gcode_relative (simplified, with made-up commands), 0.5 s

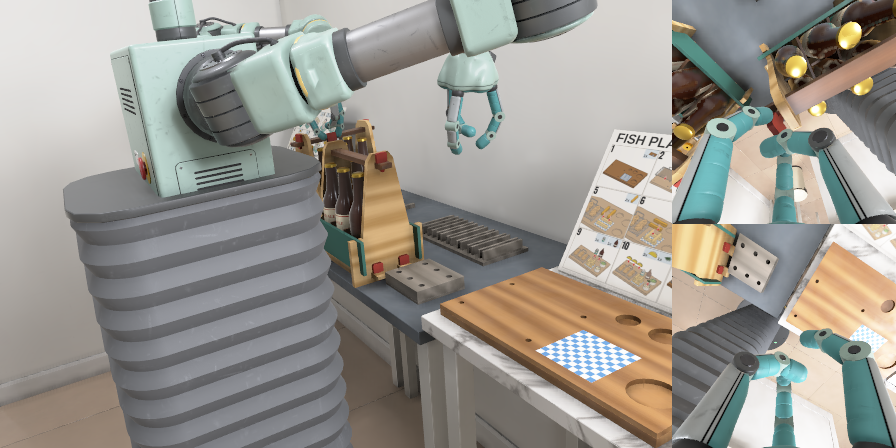R 433 -164 352, 1 18 -98, -1 -98 -18, 32, tips 0 16 121, 24 14 147, -24 14 147. L 434 359 316, 1 -6 -100, 0 -100 6, 25, tips 0 -17 122, 20 -11 149, -19 -10 148. Base. Camera -157 -912 538, 39 87 -31, 89 -44 -11

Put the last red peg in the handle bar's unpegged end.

T1 G91 G1 X0.0 Y-0.3 Z0.0 A0.0 B0.0 C0.0 S32.1
T1 M100 (thumb) 0.0 1.1 -1.3
T2 G91 G1 X0.4 Y-1.1 Z-4.6 A1.6 B0.0 C0.2 S10.1
